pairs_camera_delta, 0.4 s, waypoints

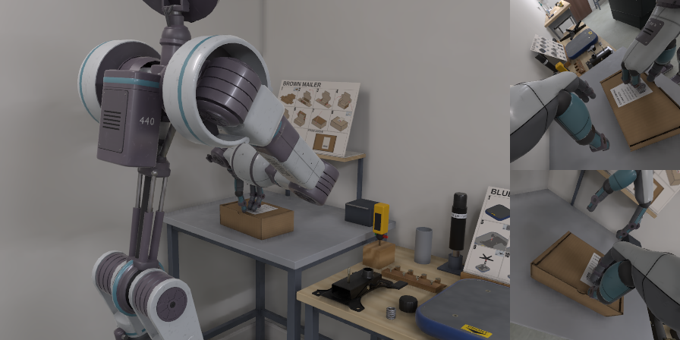R -26 135 1972, 0 98 21, 75 -14 64, 12, tips 21 42 153, 30 74 154, 6 75 154. L 64 29 2101, -9 95 29, -68 -28 68, 101, tips 21 2 153, 30 -118 155, 6 -119 155. Base. Camera 637, 0 -98 -21

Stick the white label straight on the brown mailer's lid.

R: position x=+11 y=-6 z=+8 rotation rx=-2.9 ry=-0.7 rz=+3.5 grip=-1 thumb thumb_x=+0 thumb_y=+1 thumb_z=+0 | L: position x=+13 y=-12 z=+8 rotation rx=+0.3 ry=-0.1 rz=+0.2 grip=-1 thumb thumb_x=+0 thumb_y=+0 thumb_z=+0 index index_x=+0 index_y=+0 index_z=+0 middle middle_x=+0 middle_y=+1 middle_z=+0 | base forward=+0 left=+0 turn_left=+0.0
